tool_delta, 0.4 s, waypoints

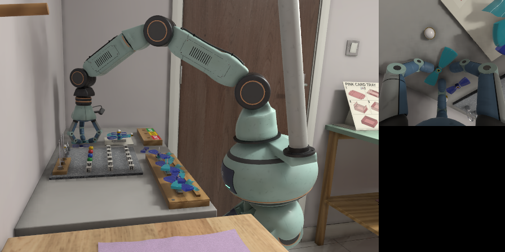R -400 311 1174, -1 100 0, 46 1 -89, 34, tips 0 -25 132, 21 12 133, -22 13 133. Base. Camera 314, 1 19 98, 100 -4 0

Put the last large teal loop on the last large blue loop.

R500500505500500501495t500505500i496498500m504497500 B499500500
